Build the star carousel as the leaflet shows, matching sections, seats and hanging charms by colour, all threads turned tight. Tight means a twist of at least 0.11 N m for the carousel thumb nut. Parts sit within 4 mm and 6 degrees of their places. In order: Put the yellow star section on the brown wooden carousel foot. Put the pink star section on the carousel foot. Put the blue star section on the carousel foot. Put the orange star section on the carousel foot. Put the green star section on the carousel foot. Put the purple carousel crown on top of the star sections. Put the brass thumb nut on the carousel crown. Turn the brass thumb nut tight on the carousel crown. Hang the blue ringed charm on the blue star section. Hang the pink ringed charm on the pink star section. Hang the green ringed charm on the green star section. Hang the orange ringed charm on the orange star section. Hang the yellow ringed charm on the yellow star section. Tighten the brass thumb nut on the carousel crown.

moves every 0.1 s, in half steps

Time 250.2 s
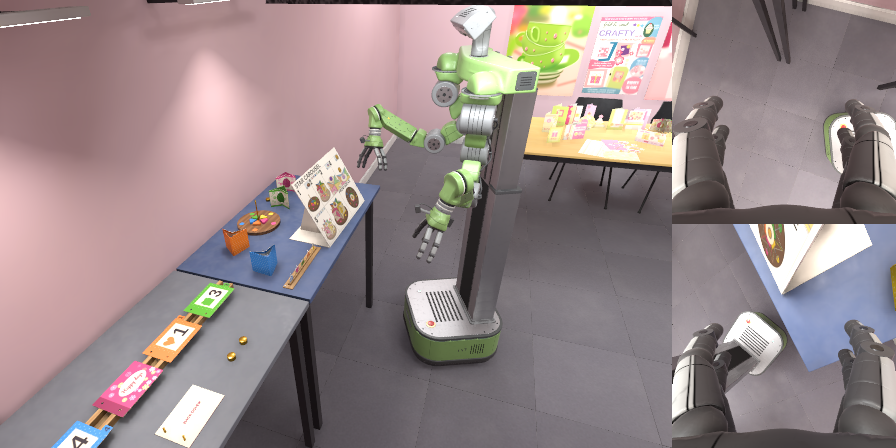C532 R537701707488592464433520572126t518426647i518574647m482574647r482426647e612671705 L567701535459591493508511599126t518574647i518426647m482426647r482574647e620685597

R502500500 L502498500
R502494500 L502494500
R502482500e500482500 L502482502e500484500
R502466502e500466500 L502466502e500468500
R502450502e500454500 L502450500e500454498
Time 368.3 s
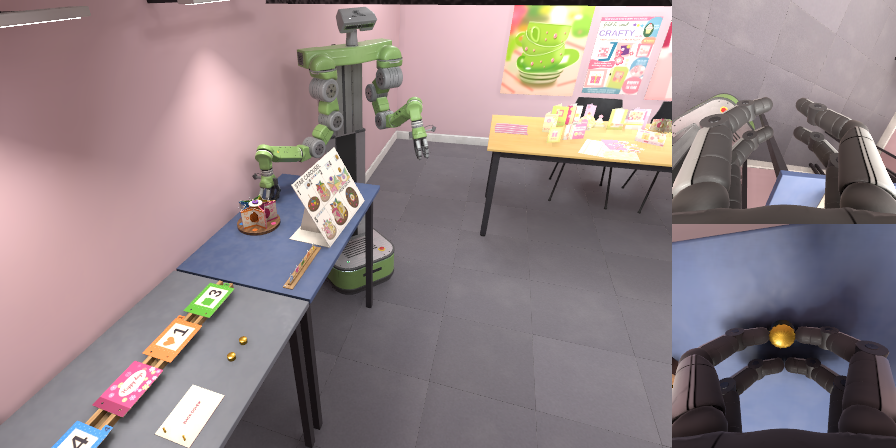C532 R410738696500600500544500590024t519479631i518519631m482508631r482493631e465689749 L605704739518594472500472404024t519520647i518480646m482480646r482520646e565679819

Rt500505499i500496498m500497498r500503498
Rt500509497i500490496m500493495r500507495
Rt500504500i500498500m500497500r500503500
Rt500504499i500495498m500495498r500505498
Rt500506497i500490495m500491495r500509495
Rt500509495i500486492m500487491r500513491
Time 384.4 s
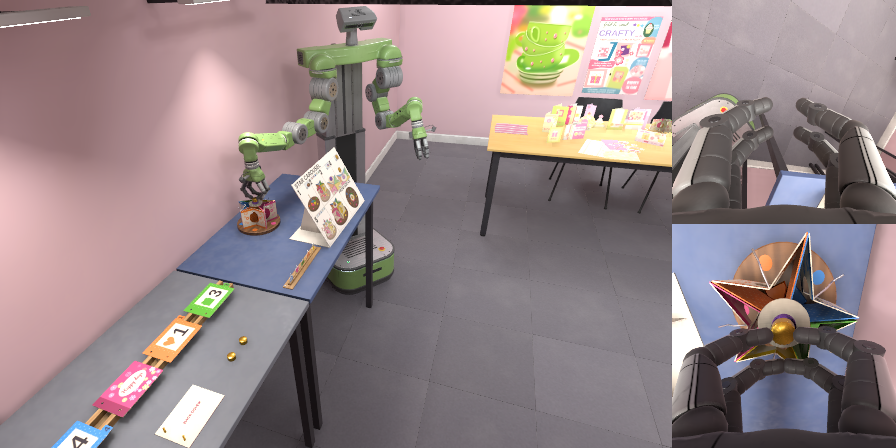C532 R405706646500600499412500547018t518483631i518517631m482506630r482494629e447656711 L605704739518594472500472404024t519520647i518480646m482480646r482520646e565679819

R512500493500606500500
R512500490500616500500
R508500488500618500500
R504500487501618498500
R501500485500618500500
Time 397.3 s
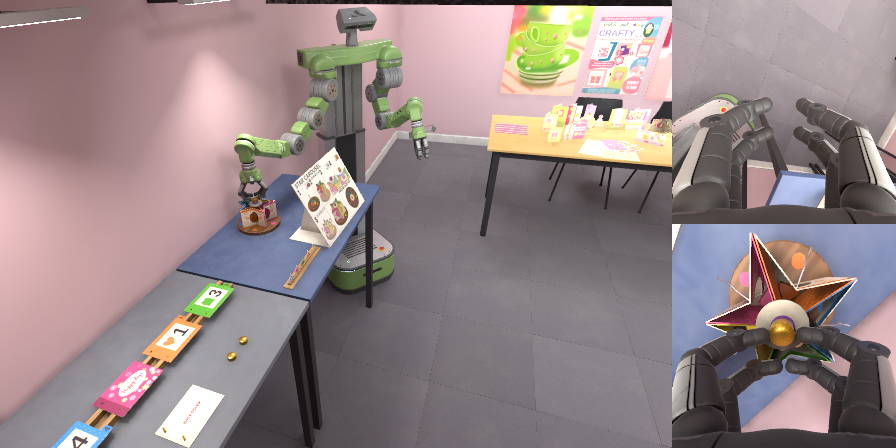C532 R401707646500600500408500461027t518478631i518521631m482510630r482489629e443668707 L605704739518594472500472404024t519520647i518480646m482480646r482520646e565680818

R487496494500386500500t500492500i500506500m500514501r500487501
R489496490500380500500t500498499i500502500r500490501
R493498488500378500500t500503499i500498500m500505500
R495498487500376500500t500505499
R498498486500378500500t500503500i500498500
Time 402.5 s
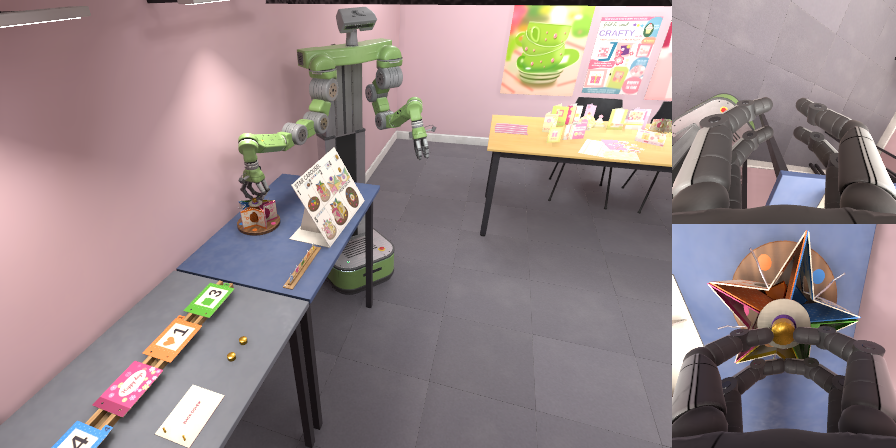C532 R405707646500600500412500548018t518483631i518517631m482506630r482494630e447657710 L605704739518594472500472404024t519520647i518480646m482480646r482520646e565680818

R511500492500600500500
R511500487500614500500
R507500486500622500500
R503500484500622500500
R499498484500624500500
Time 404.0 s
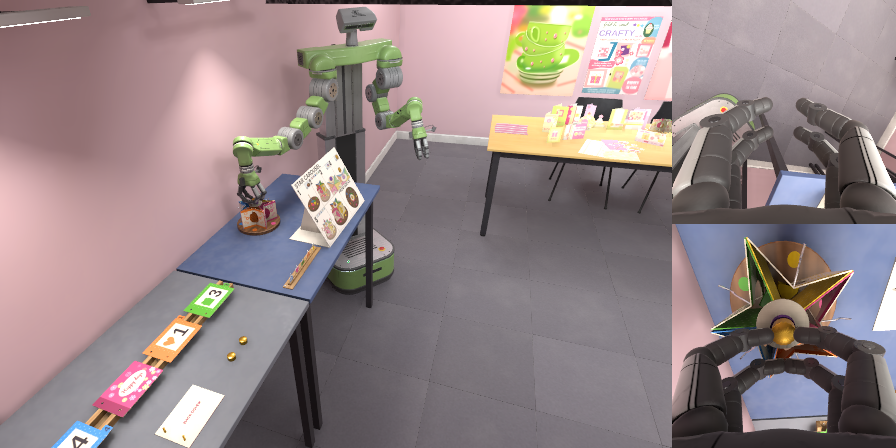C532 R401707638501600500586499449018t518483631i518517631m482506630r482494630e442659702 L605704739518594472500472404024t519520647i518480646m482480646r482520646e565680818

R488500516500622500500
R490498520500622500500
R494498522500624500500
R498498521502624501500
R503500521500616500500
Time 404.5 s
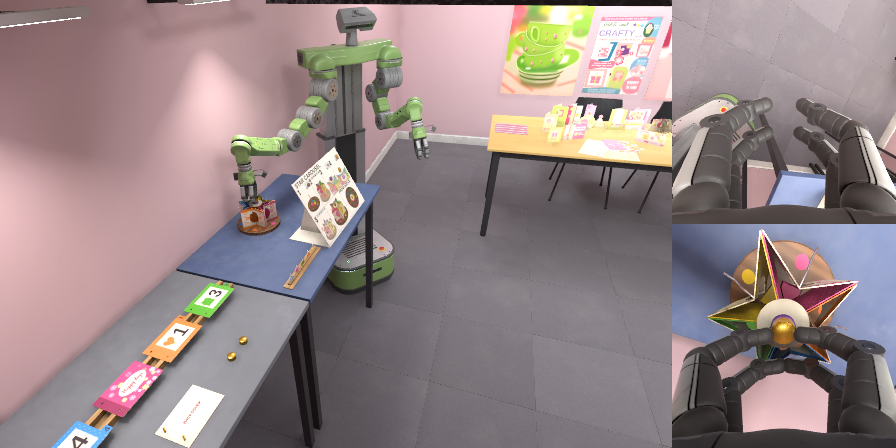C532 R399707642500600500494500400018t518483631i518517631m482506630r482494630e441662705 L605704739518594472500472404024t519520647i518480646m482480646r482520646e565680818

R504500515500576500500
hold
hold
hold
R502500505500518500500
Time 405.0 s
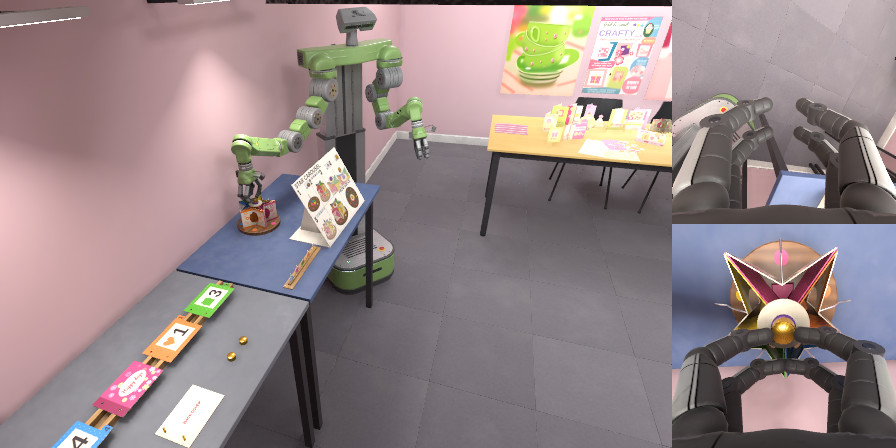C532 R399707644500600500462500407018t518483631i518517631m482506630r482494630e441664706 L605704739518594472500472404024t519520647i518480646m482480646r482520646e565680818

R504500506500534500500
R505500507500540500500
R505500507500538500500
R504500506500526500500
R503500504
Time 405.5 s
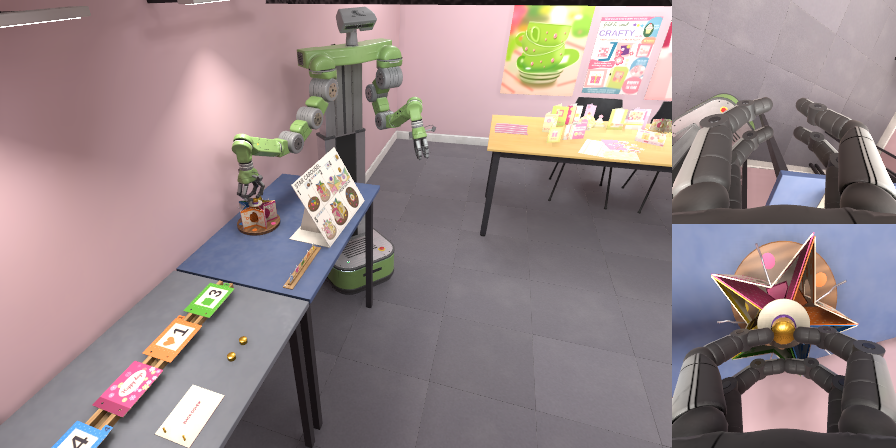C532 R400707645501600500437500422018t518483631i518517631m482506630r482494630e442665706 L605704739518594472500472404024t519520647i518480646m482480646r482520646e565680818

hold
hold
R503500504502516501500
R506500505502532501500
R506500505499540502500
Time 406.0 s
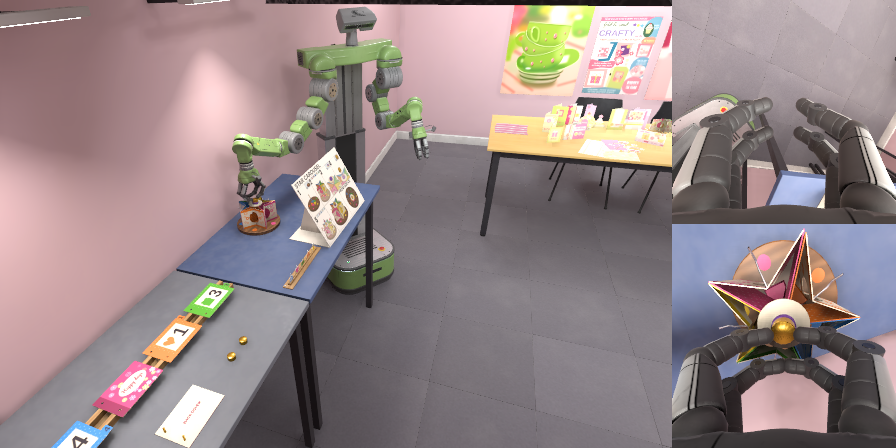C532 R400707645500600500428500430018t518483631i518517631m482506630r482494630e442666706 L605704739518594472500472404024t519520647i518480646m482480646r482520646e565680818

R506500505500538500500
R505500504500526500500
hold
hold
R504500502500516500500
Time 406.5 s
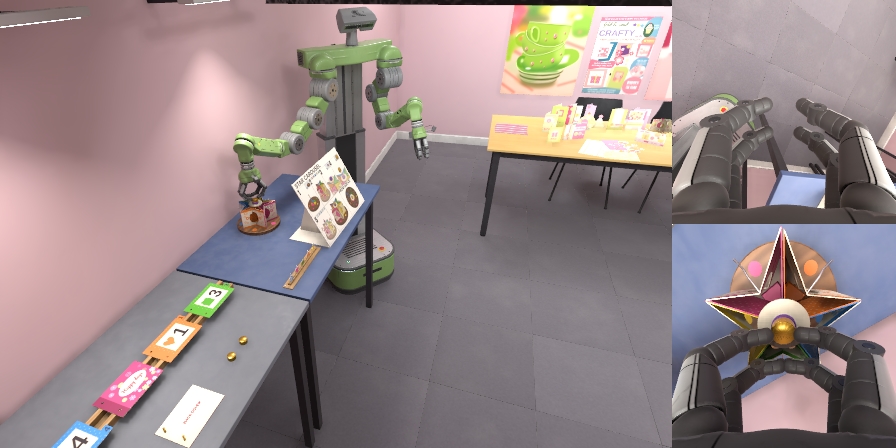C532 R401707646500600500417500445018t518483631i518517631m482506630r482494630e442667707 L605704739518594472500472404024t519520647i518480646m482480646r482520646e565680818

R507500504500532500500
R507500504500540500500
R507500504500540500500
R505500503500526500500
hold
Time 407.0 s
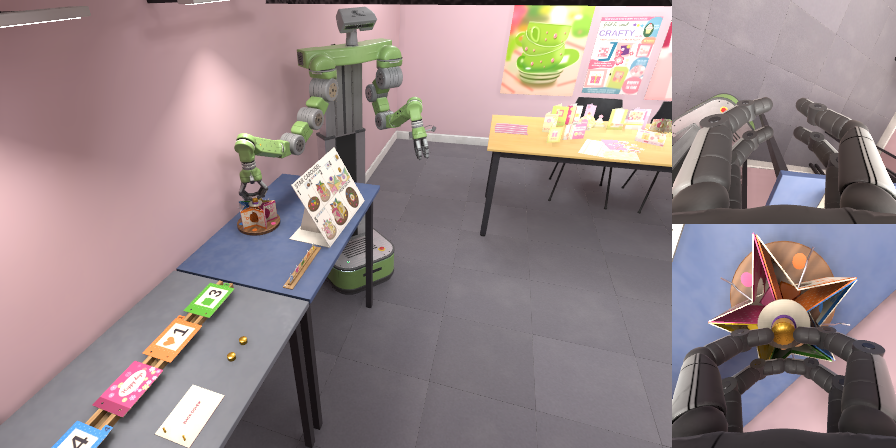C532 R402707646500600500404500471018t518483631i518517631m482506630r482494630e443668707 L605704739518594472500472404024t519520647i518480646m482480646r482520646e565680818

hold
R503500504500518500500
R505500503500534500500
R507500504500542500500
R507498504500540500500t500509496i500484491m500487492r500513492
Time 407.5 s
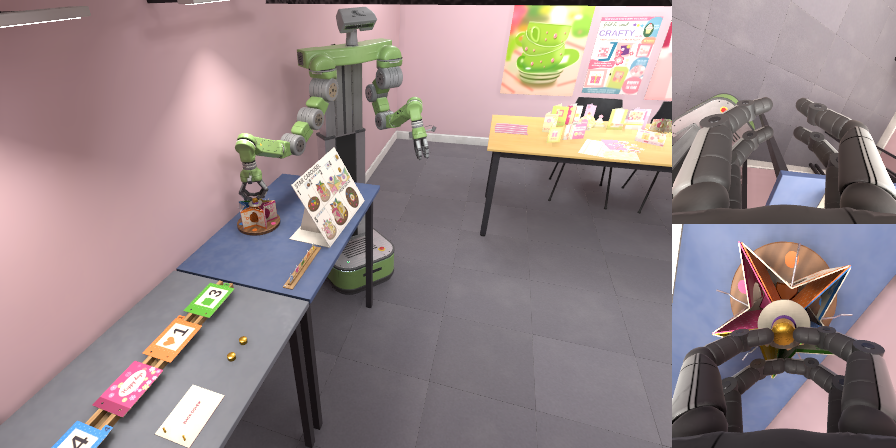C532 R403707646500600500401500489017t518483631i518517631m482506630r482494630e443669708 L605704739518594472500472404024t519520647i518480646m482480646r482520646e565680818

R505500504502526501500
Rt500510495i500483490m500486491r500514491
R502500505t500511494i500482489
Rm500485490r500515490
R501498503500500500500
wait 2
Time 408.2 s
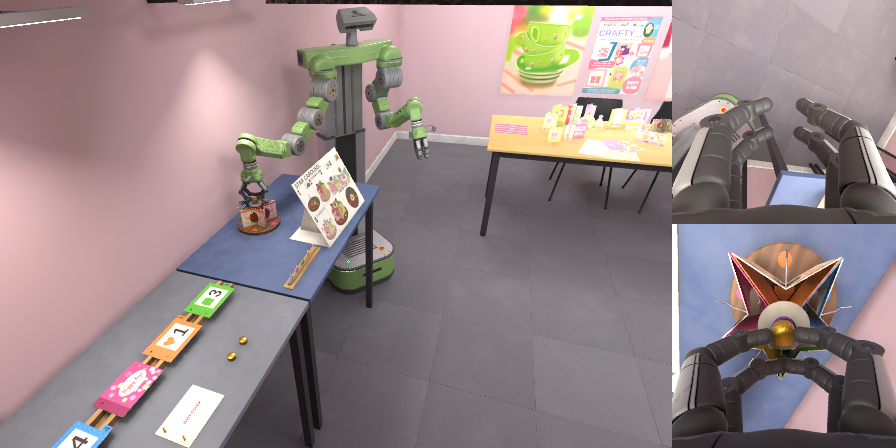C532 R403707646500600500400500500018t518483631i518517631m482506630r482494630e444669707 L605704739518594472500472404024t519520647i518480646m482480646r482520646e565680818

hold
Rt501510495i499484490m500487492r500513492
R502498505t500504498i500493497m500494497r500506497
R502498505500502500500t500499500i500500501m500500501r500500501
R502500505i500501500m500502500r500498500
Rt500498500i500502500m500503500r500497500
Rt500497500i500503500m500503499r500497499
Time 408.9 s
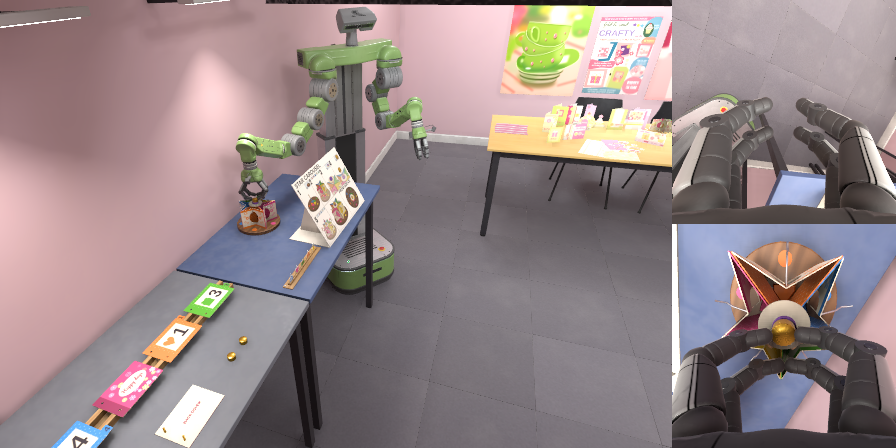C532 R403707647500600500400500501021t518481631i518519631m482508630r482492630e444669707 L605704739518594472500472404024t519520647i518480646m482480646r482520646e565680818

Rt500495500i500505500m500505500r500495500
Rt500491499i500511499m500515500r500485500
Rt500495500i500509499
Rt500499499i500504499r500489500
Rt500502500i500498500
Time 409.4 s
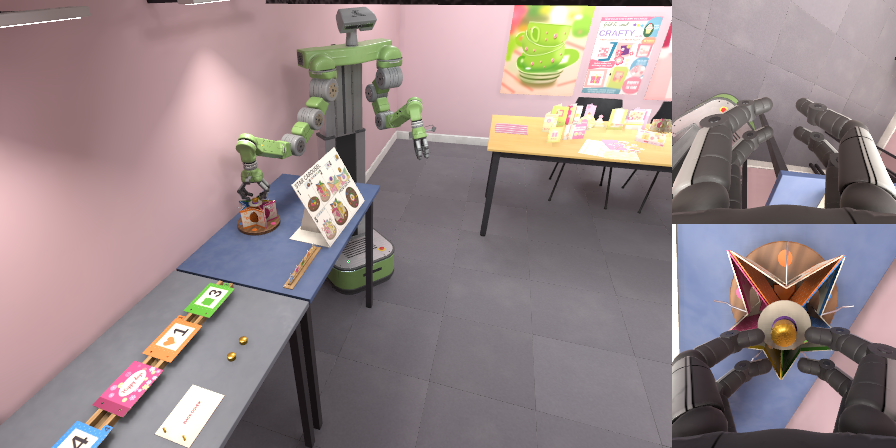C532 R403707647500600500400500501037t518475630i518528630m482522630r482478630e444669708 L605704739518594472500472404024t519520647i518480646m482480646r482520646e565680818

Ri500496500
Rr500499500
hold
R501496503
hold
R501494503
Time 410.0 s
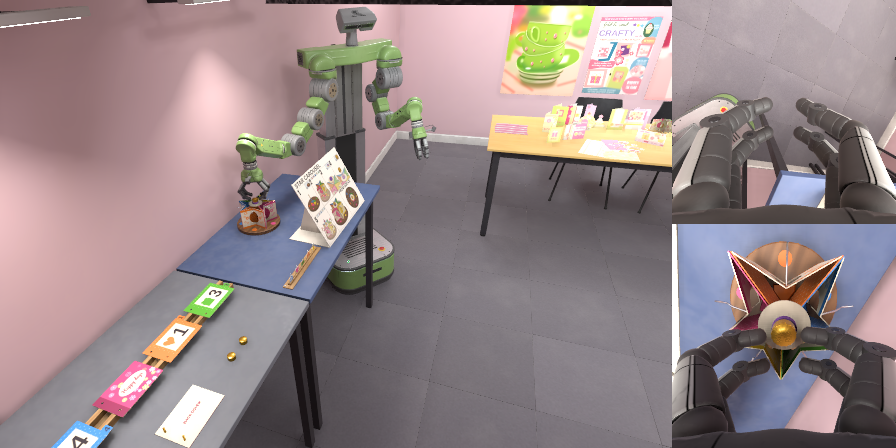C532 R403707647500600500400500501032t518476630i518524630m482523630r482477630e444669707 L605704739518594472500472404024t519520647i518480646m482480646r482520646e565680818

R500492504
R500488504
R501480503
R501470503
R501456503
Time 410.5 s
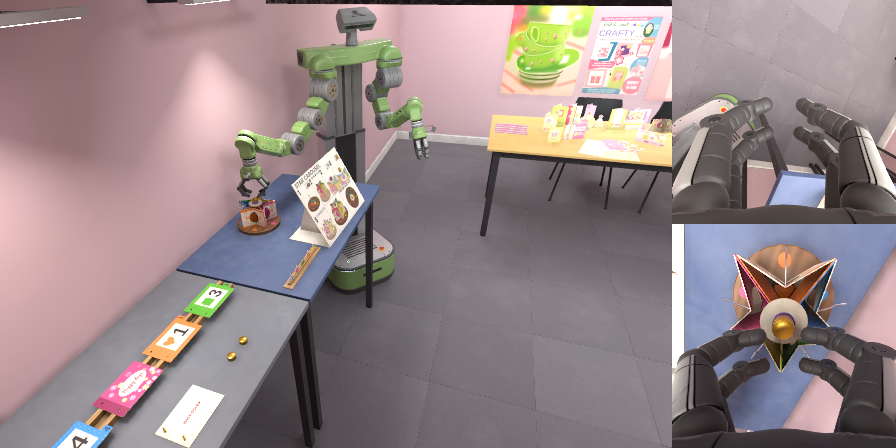C532 R403702647500600500400500501032t518476630i518524630m482523630r482476630e443667707 L605704739518594472500472404024t519520647i518480646m482480646r482520646e565680818

R501448503
R503458504
R504478506
hold
R499498502
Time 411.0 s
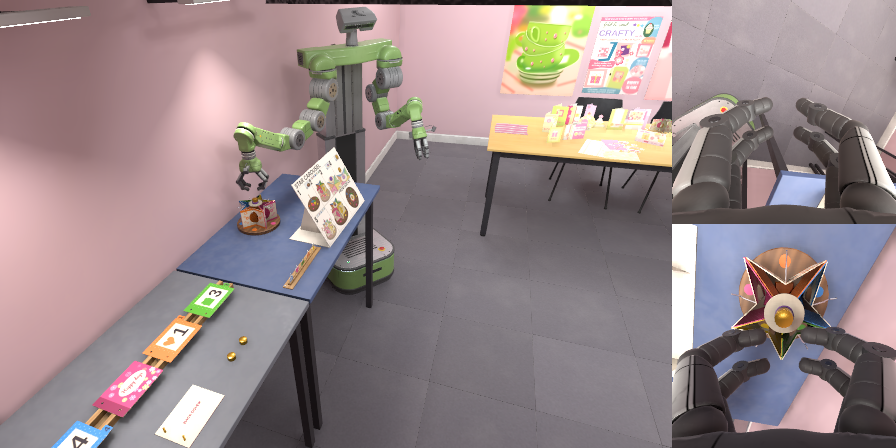C532 R403696647500600500400500501032t518476630i518524630m482523630r482476630e443661707 L605704739518594472500472404024t519520647i518480646m482480646r482520646e565680818

hold
R501498503
hold
hold
R501492503e500492500 L501494503e500494500
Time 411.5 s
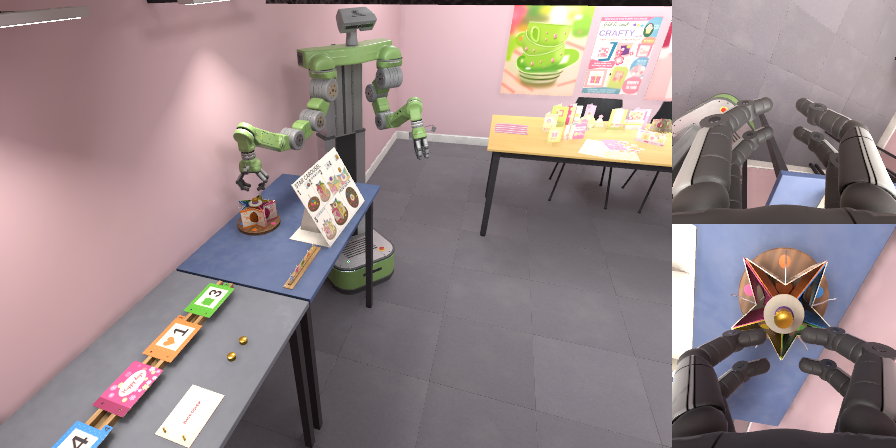C532 R403696647500600500400500501032t518476630i518524630m482523630r482476630e443661707 L605704739518594472500472404024t519520647i518480646m482480646r482520646e565680818

R501478503e500478500 L501480503e500480500
R501462503e500464500 L501464503e500464500
R502450505e500454500 L501452503e501454498
R502440505e500446500 L501442503e502448496
R500440504e498444499 L501440503e502448496
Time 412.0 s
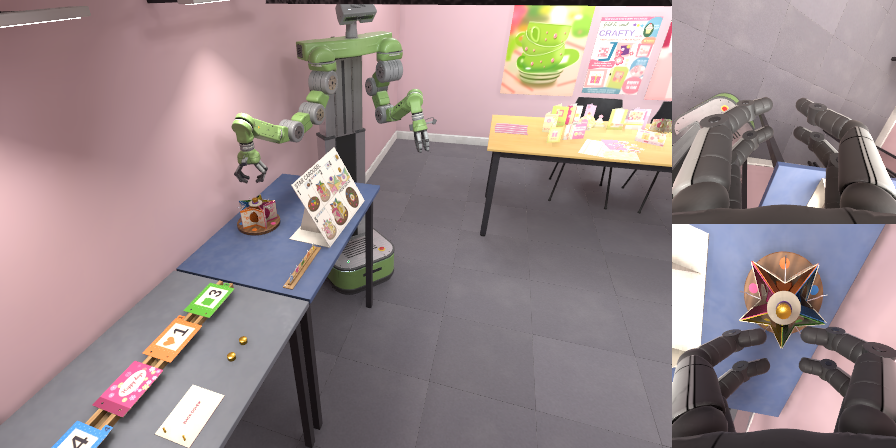C532 R403685647500600500400500501032t518476630i518524630m482523630r482476630e443651707 L605692739518594472500472404024t519520647i518480646m482480646r482520646e565671818

R501444503e498448499 L501446503e501448498
R501450503e500452500 L501454503e500452500
R503452504e500454500 L501454503e500454500
R503452504e500454500 L501452503e500454500
R503454504e500456500 L501454503e500454500
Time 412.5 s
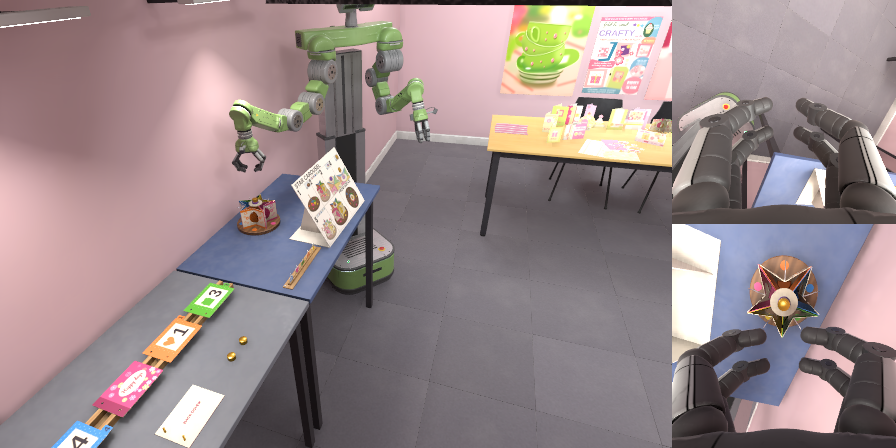C532 R403672647500600500400500501032t518476630i518524630m482523630r482476630e443639707 L605680739518594472500472404024t519520647i518480646m482480646r482520646e566658818

R501462503e500462500 L501466503e498458504
R501478503e500478500 L501482503e498474504
Le499490502
L501498503
R501496503
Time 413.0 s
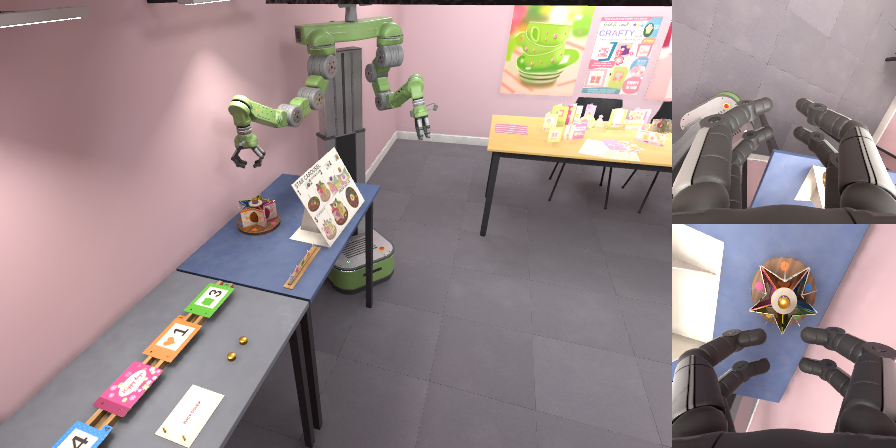C532 R403669646500600500400500501032t518476630i518524630m482523630r482476630e443633707 L605676739518594472500472404024t519520647i518480646m482480646r482520646e565652819

hold
hold
Rt500498503i500502503m500503503r500497503
Rt500487511i500514512m500514512r500486512
Rt500472516i500532517m500533517r500467517
Rt501457513i500541513m500542513r500458513
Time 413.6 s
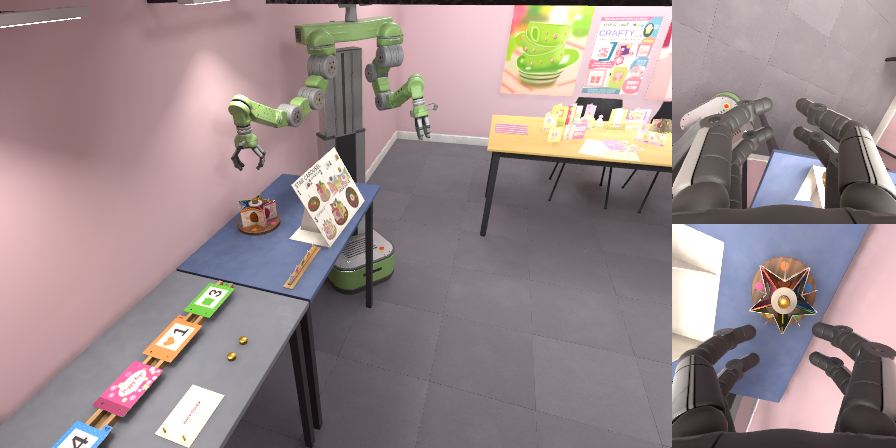C532 R403669647500600500400500501071t518457644i518545645m482545645r482455645e443633707 L605676739518594472500472404024t519520647i518480646m482480646r482520646e565652819

Ri500536505m500536505r500464505
Rt501477500i500522499m500522499r500478499
Ri500510499r500491499
Rm500503500
Rm500501500
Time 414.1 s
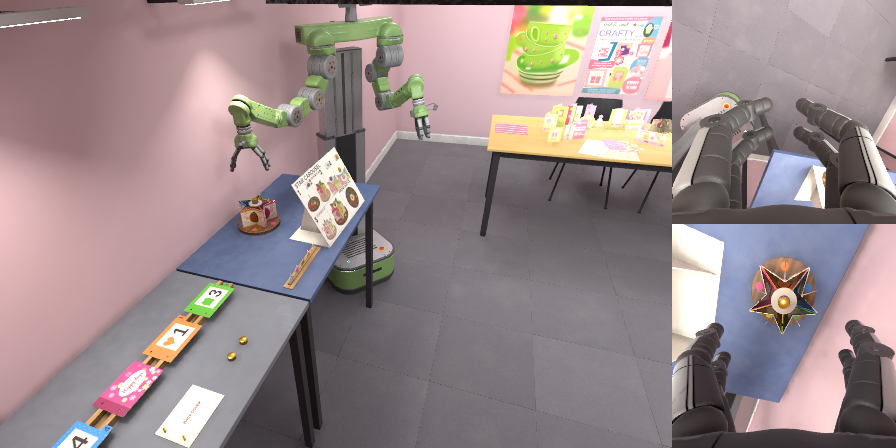C532 R403669646500600500400500501126t519427647i518574647m482574646r482426647e443633707 L605676739518594472500472404024t519520647i518480646m482480646r482520646e565652818

E490501
E465504
E431508
E398512
E378514
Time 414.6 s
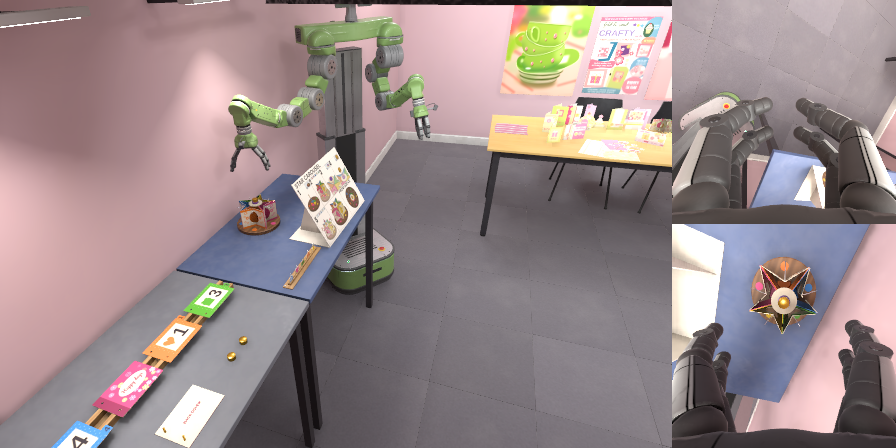C532 R403669646500600500400500501126t519426647i518574647m482574647r482426647e443633707 L605676739518594472500472404024t519520647i518480646m482480646r482520646e565652818

E375514
E391512
E423509
hold
hold
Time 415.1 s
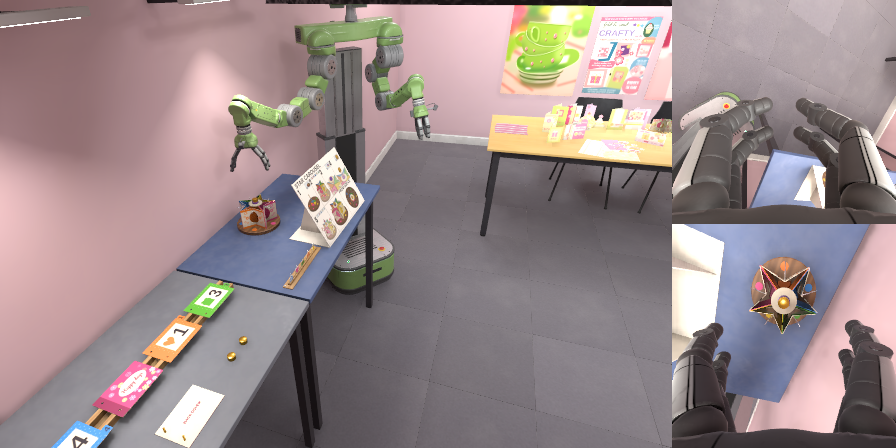C532 R403669647500600500400500501126t519426647i518574647m482574647r482426647e443633707 L605676739518594472500472404024t519520647i518480646m482480646r482520646e565652818

hold
hold
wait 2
R500496506498496501500t500501500i500499500m500499500
R493492525492472507500t500506500i500494500m500494500r500506500
R484486545484448515500t500512500i500488500m500488500r500512500
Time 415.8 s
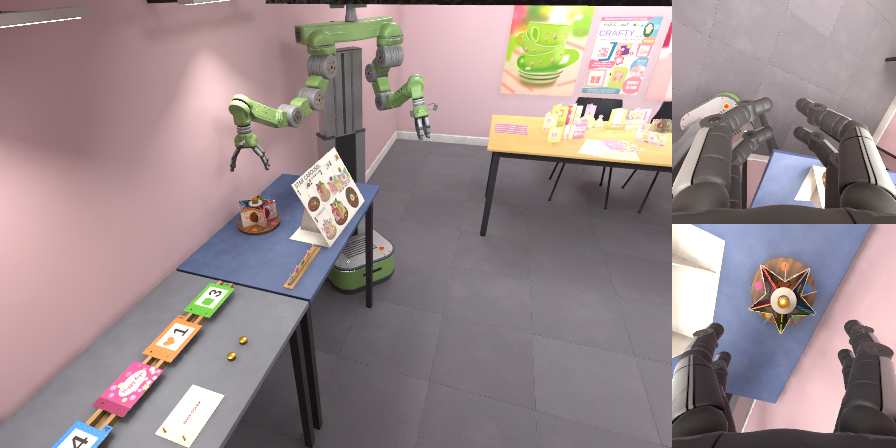C532 R403668648498600498400498493126t519428647i518572647m482572647r482427647e444635709 L605676739518594472500472404024t519520647i518480646m482480646r482520646e565652818

R482482556482436522500t500512500i500489500m500488500
R485478559485432526500t500509500i500490500m500489500r500510500e521534562 Le500502500
R489476560493432525500t500506500i500490500m500489500r500511500
R496472562499432525500t500504500i500490500m500489500r500511500
R506468565511434524500t500505500i500490500m500489500r500511500
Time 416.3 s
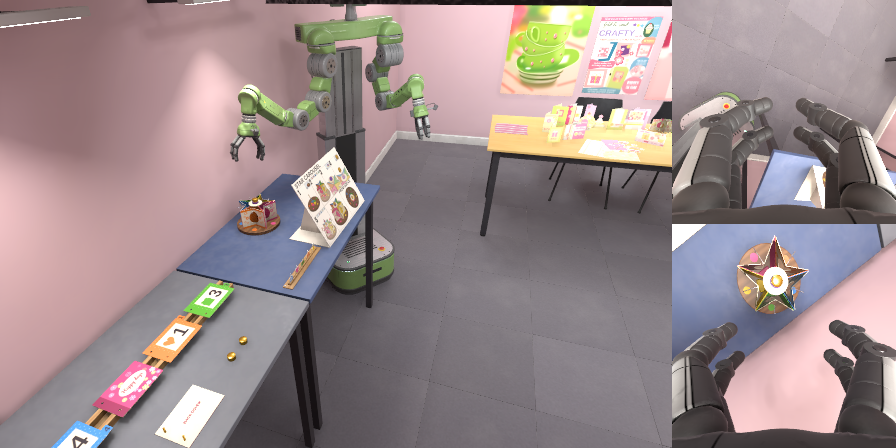C532 R399663662483597481424475440097t519443647i518555647m482554647r482445647e450644724 L605676739518594472500472404024t519520647i518480646m482480646r482520646e565652818

R511462568521438521500t500506500i500490500m500489500r500511500
R504466568528450516500t500507500i500490500m500489500r500511500
R495476560526464511500t500508500i500489500m500489500r500511500
R495488537516480505500t500509500i500489500m500488500r500511500
R496496516t500509500i500489500m500488500r500512500
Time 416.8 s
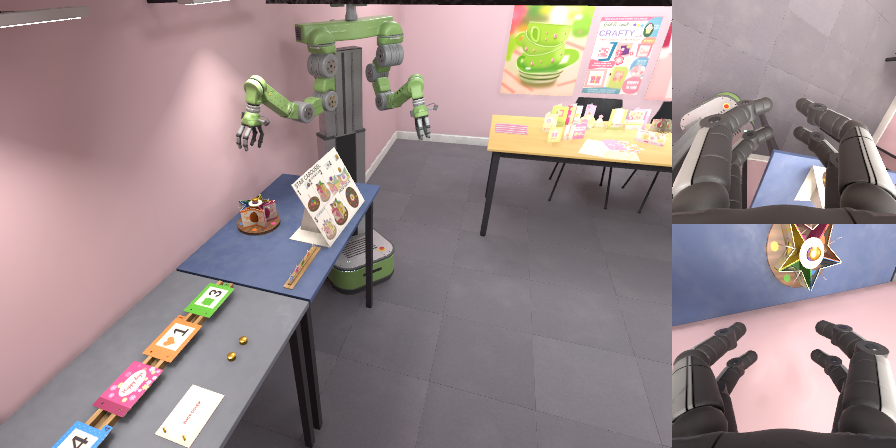C532 R399656677476597490457481412071t519453647i518541647m482538647r482461647e455637732 L605676739518594472500472404024t519520647i518480646m482480646r482520646e565652818

Rt500509500i500488500m500488500r500512500
Rt500509500i500488500m500488500r500513500
Rt500512500i500487500m500487500r500513500
Rt500512500i500487500m500487500r500513500
Rt500513500i500487500m500494500r500506500
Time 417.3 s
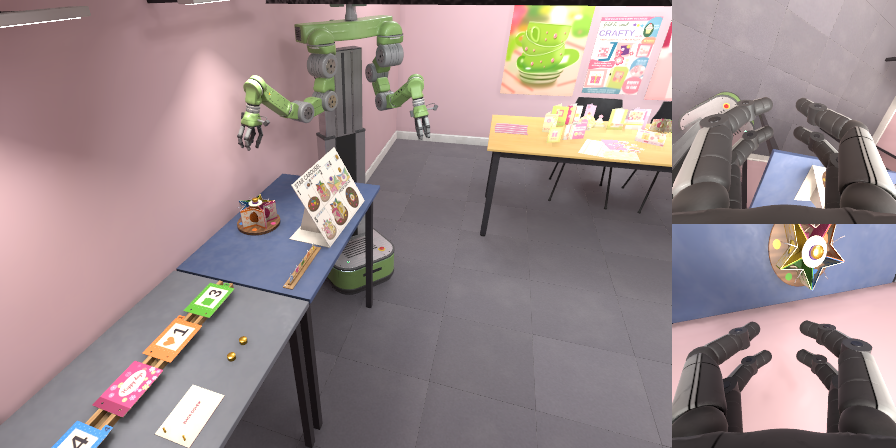C532 R399656677476597491457481412038t519469647i518523647m482520647r482479647e455637732 L605676739518594472500472404024t519520647i518480646m482480646r482520646e565652818

Rt500513499i500493499m500494499r500507499
R501498502t500513499i500495499
Rt500504498i500492497m500490497r500510497
Rt500501500i500499500m500499500r500502500
Rt499500500i500499500m500499500r500501500
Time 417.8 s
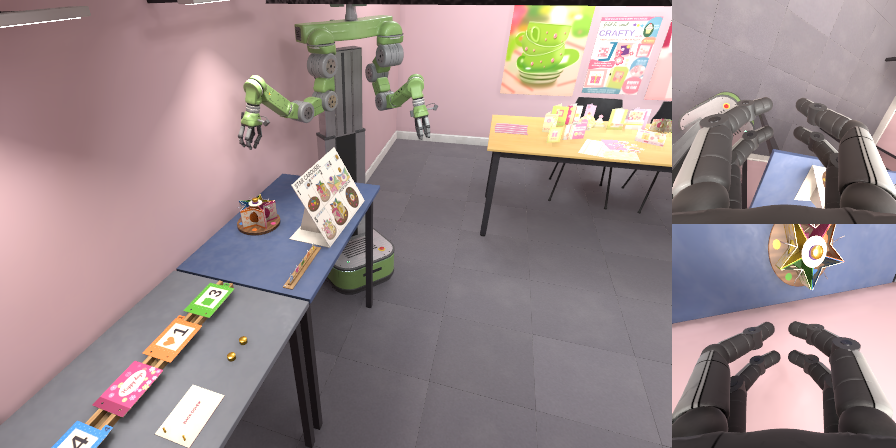C532 R399656677476597491457482412014t519482646i518512645m482511645r482488645e455637732 L605676739518594472500472404024t519520647i518480646m482480646r482520646e565652818

Rt500508498i500492497m500493497r500508497 B500502499
Rt500503501i500501501m500502501r500498501 B502509497
Rt500502499i500495498m500496498r500504498 B503518494
Rt500498502i500505502m500505502r500494502 B505529491
Ri500504501 B507538488
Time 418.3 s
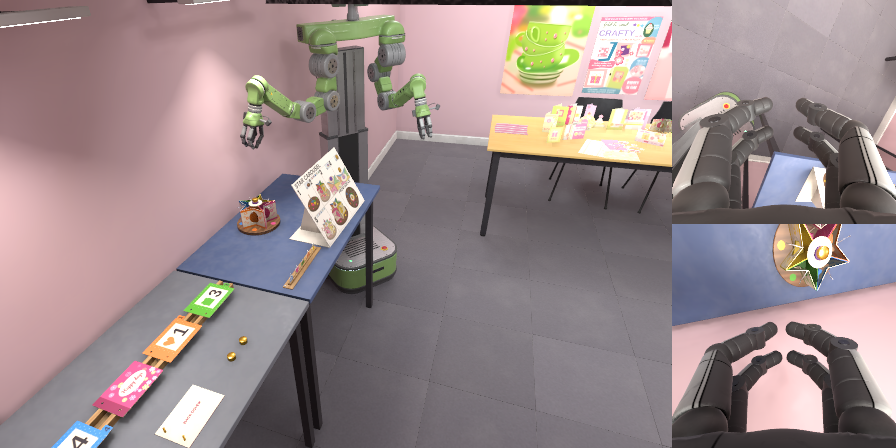C532 R402657680477597492456482412008t518486646i518510645m482510645r482490645e460637736 L609676739518594472499472404024t519520647i518480646m482480646r482520646e572652820

Rt500500501m500504502 B509547484
B510554482
B511560480
B512565479
B513568477
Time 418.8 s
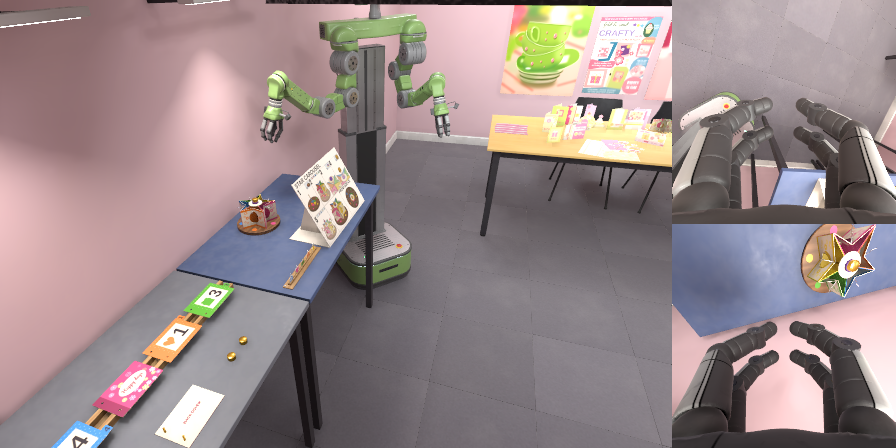C532 R423656697476597493450482415013t518486647i518514646m482514647r482486646e483637748 L633676742515594471493472404024t519520647i518480646m482480646r482520646e600652825

B513570476
B513570476
B513570477
B513567478
B512562479
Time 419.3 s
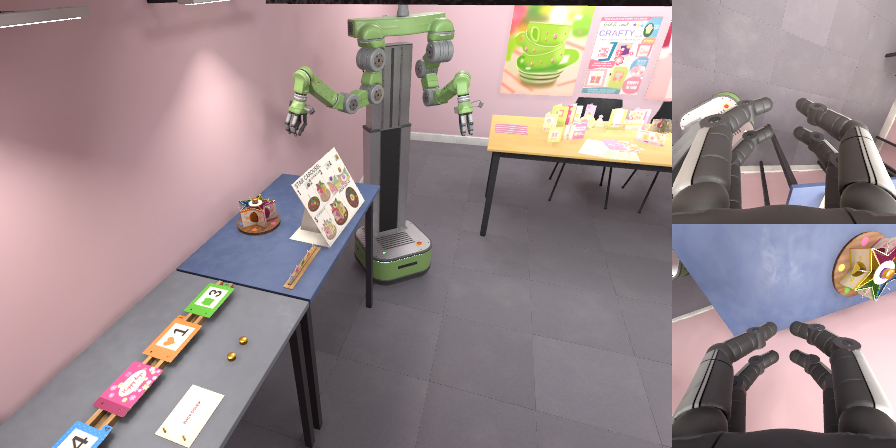C532 R449656716475597495443481420013t518486647i518514646m482514647r482486646e513637761 L663676743513594470485472405024t519520647i518480646m482480646r482520646e636652828

B511557481
B509550483
R496502500 B507542486
B506533489
B504524492
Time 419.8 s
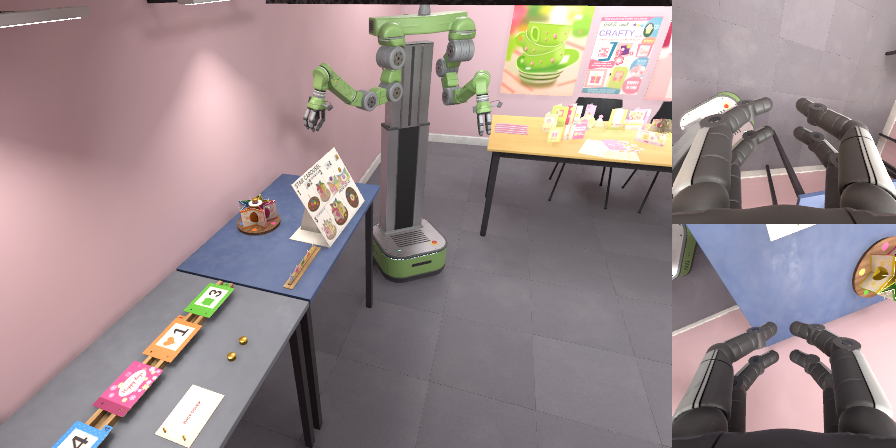C532 R469655727475597496439481423013t518486647i518514646m482514647r482486646e534637769 L683676742511594469479472406024t519520647i518480646m482480646r482520646e661652829

B503514495
L494498501
hold
hold
hold
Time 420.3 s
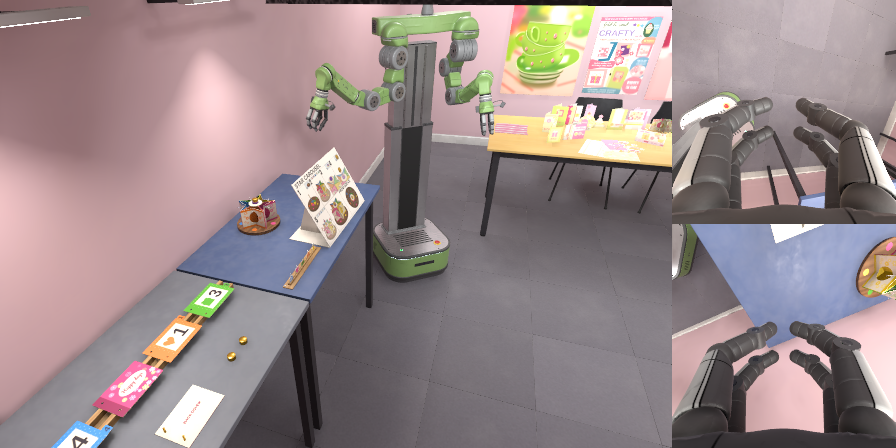C532 R470656728475597497438482424013t518486647i518514646m482514647r482486646e537637770 L685676742511594469478472406024t519520647i518480646m482480646r482520646e665652828

hold
hold
hold
hold
hold
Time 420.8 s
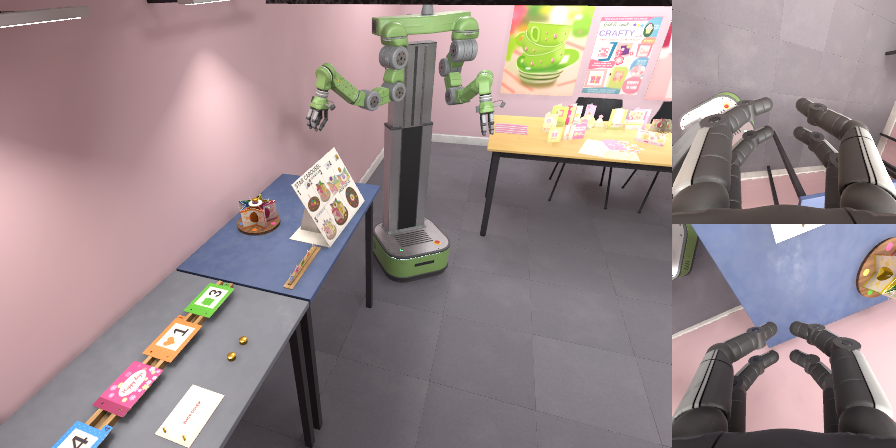C532 R471656729475597497438481424013t518486647i518514646m482514647r482486646e537637770 L686676742511594469478472407024t519520647i518480646m482480646r482520646e665652828

hold
hold
B501500500
B503500499
B506500498
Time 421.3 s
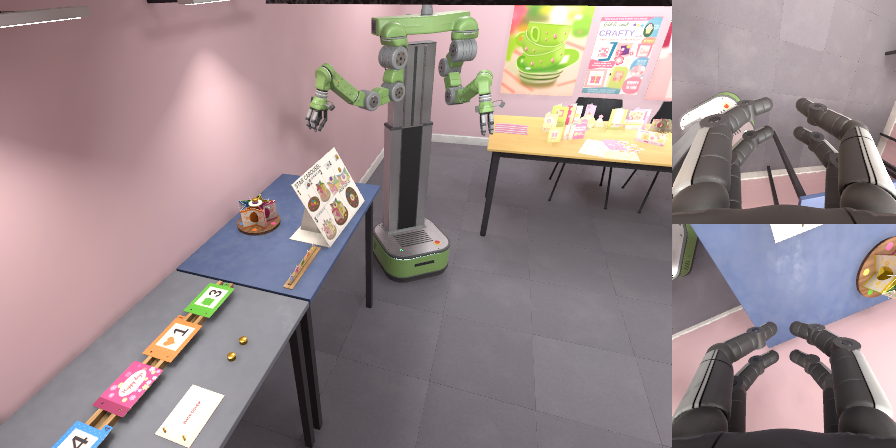C532 R470656728475597497438481424013t518486647i518514646m482514647r482486646e537637769 L685676742511594469478472407024t519520647i518480646m482480646r482520646e665652828

B509500498
B512499497
B515499496
B517499495
B520499495
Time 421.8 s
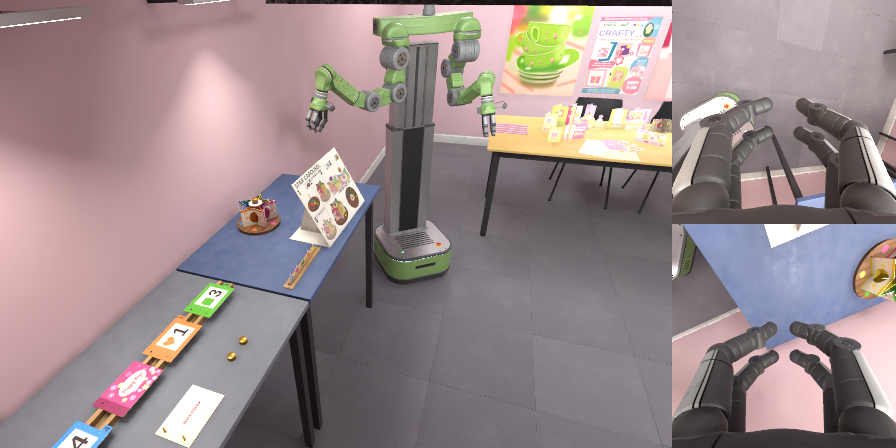C532 R470656724475597497437481425013t518486647i518514646m482514647r482486646e538637764 L686676734511594469477472407024t519520647i518480646m482480646r482520646e666652821

B522499494
B525499493
B528499493
B531499492
B533498491
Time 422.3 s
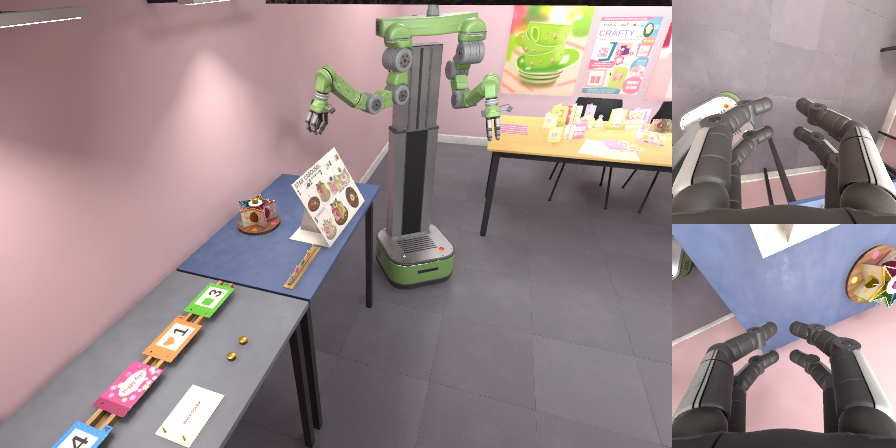C532 R471656715475597497435481426013t518486647i518514646m482514647r482486646e540637753 L686676720510594468475472407024t519520647i518480646m482480646r482520646e669652807

B535498490
B538498490
B540498490
B542498489
B545498488
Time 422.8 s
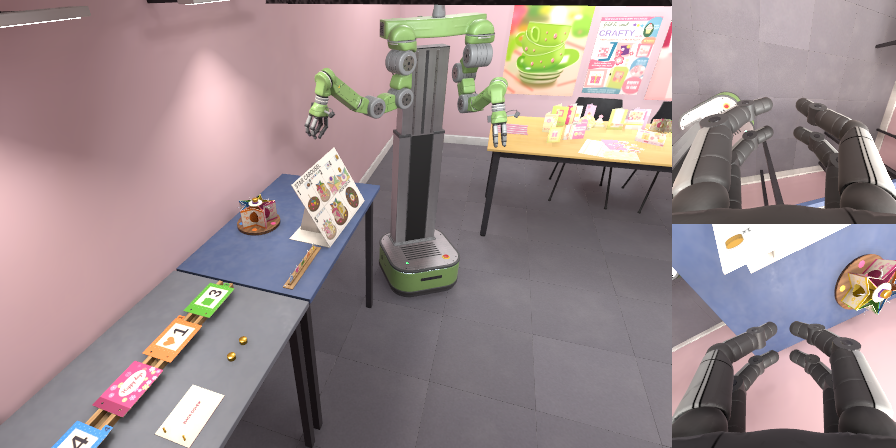C532 R471656700475597499433481429013t518486647i518514646m482514647r482486646e541637736 L686676698509594468472472408024t519520647i518480646m482480646r482520646e672652785

B547498488
B549497487
B550497487
B553497486
B555497486
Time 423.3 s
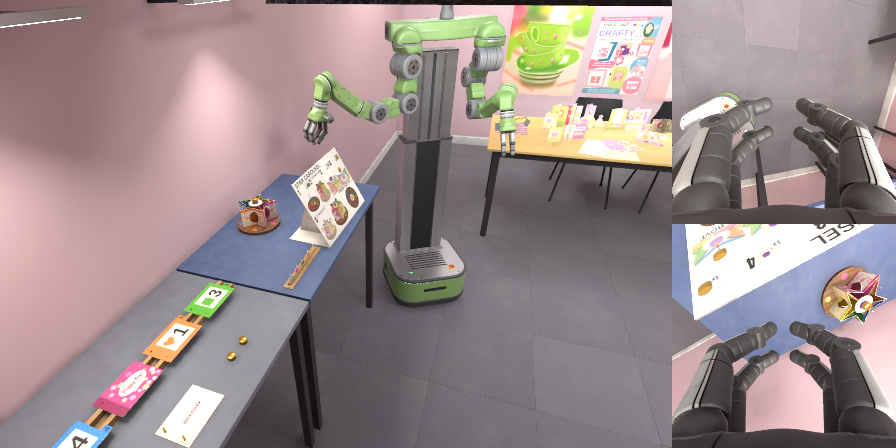C532 R470656682475597500429481432013t518486647i518514646m482514647r482486646e542637715 L685676669507594468467472410024t519520647i518480646m482480646r482520646e675652758

B556497485
B557497484
B559497484
B561497484
B562497484
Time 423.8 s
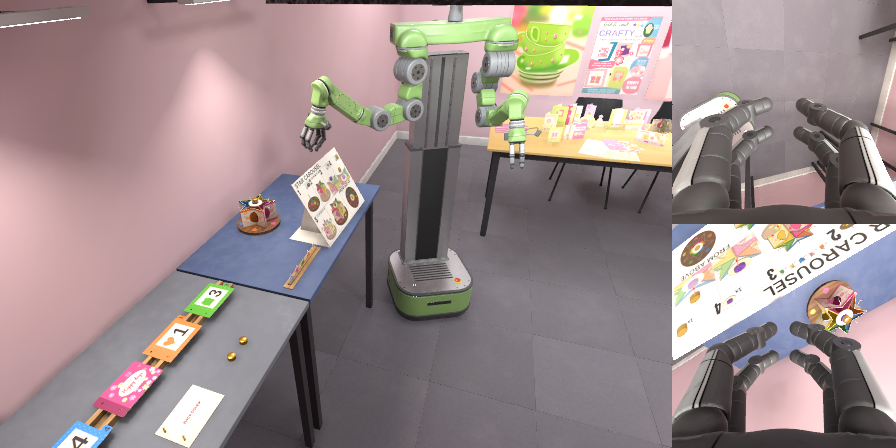C532 R469656661475597501426481436013t518486647i518514646m482514647r482486646e542637689 L683676636505594468462472412024t519520647i518480646m482480646r482520646e678652725

B564496483
B564496483
B566496483
B567496482
B567496482
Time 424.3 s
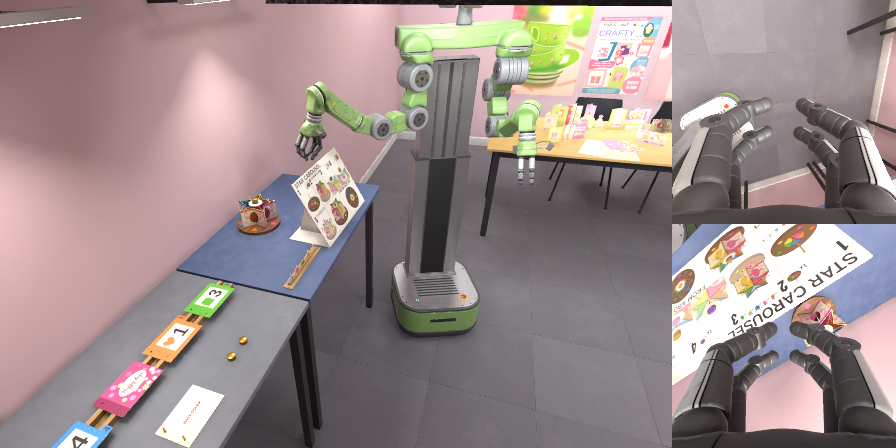C532 R465656637475597503422481441013t518486647i518514646m482514647r482486646e540637661 L677676599503594467457472414024t519520647i518480646m482480646r482520646e678652688

B567496482
B569496482
B569496481
B570496481
B570496481
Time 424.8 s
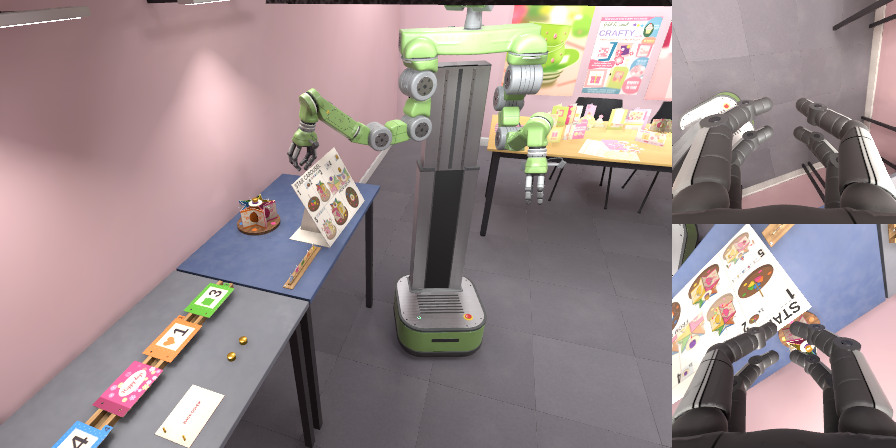C532 R460656613475597504418481446013t518486647i518514646m482514647r482486646e536637631 L669676561501594467451472417024t519520647i518480646m482480646r482520646e675652649

B570496482
B570496482
B570496482
B570496481
B570496481
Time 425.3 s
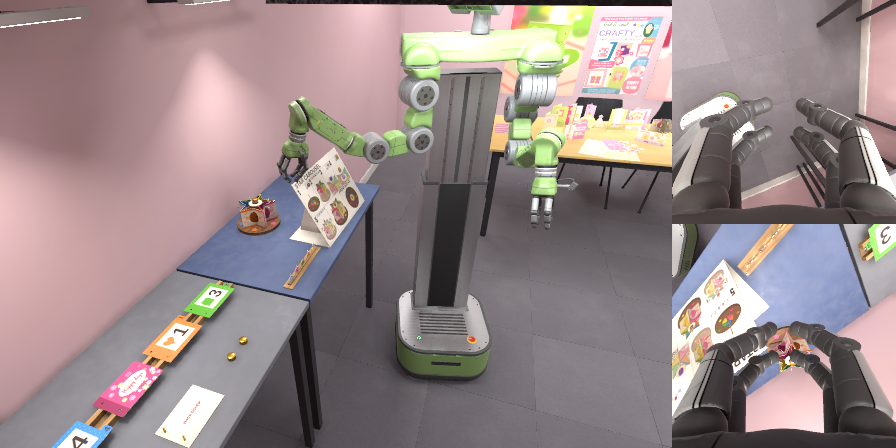C532 R453656587476597506415481451013t518486647i518514646m482514647r482486646e530637601 L658676522499594467446472421024t519520647i518480646m482480646r482520646e670652610

B569496482
B569496482
B568496482
B567496482
B566496482
